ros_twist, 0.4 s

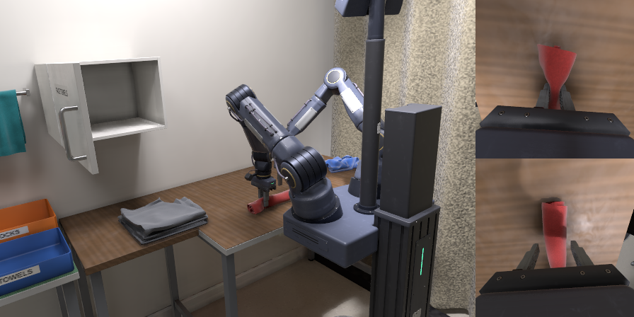R 456 -75 72, 4 0 -100, -100 -5 -4, 64. L 450 60 28, 3 0 -100, 100 4 3, 18. Base. Camera -707 957 665, 80 -53 -28, -57 -82 -6

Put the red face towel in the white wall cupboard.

right_twist: {linear: {x: 0.001, y: 0.002, z: -0.047}, angular: {x: 0.02, y: 0.01, z: 0.00}}
right_gripper: {position: 0.064}
left_twist: {linear: {x: 0.000, y: 0.000, z: 0.000}, angular: {x: 0.00, y: 0.00, z: 0.00}}
left_gripper: {position: 0.017}
cmd_vel: {linear: {x: 0.000, y: 0.000}, angular: {z: 0.000}}
